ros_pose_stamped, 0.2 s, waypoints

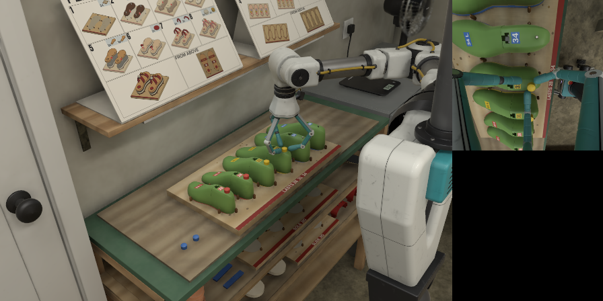R 494 -302 77, 0 0 -100, -87 49 0, 26, tips 0 -19 167, 18 10 167, -17 10 167. Base. Camera -148 606 785, 59 -61 -53, -74 -67 -5
pose: {position: {x: 0.4940, y: -0.3017, z: 0.0766}, orientation: {x: -0.505, y: 0.863, z: -0.001, w: 0.000}}
gripper: {position: 0.0263}
thumb: {thumb_x: 0.0000, thumb_y: -0.0189, thumb_z: 0.1670}
index: {index_x: 0.0175, index_y: 0.0099, index_z: 0.1671}
middle: {middle_x: -0.0171, middle_y: 0.0095, middle_z: 0.1670}
base: {forward: 0.0000, left: 0.0000, turn_left: 0.000}

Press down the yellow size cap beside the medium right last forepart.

pose: {position: {x: 0.4919, y: -0.3003, z: 0.0819}, orientation: {x: -0.505, y: 0.863, z: -0.002, w: 0.001}}
gripper: {position: 0.0261}
thumb: {thumb_x: 0.0000, thumb_y: -0.0184, thumb_z: 0.1670}
index: {index_x: 0.0177, index_y: 0.0101, index_z: 0.1671}
middle: {middle_x: -0.0173, middle_y: 0.0096, middle_z: 0.1671}
base: {forward: 0.0000, left: 0.0005, turn_left: 0.000}
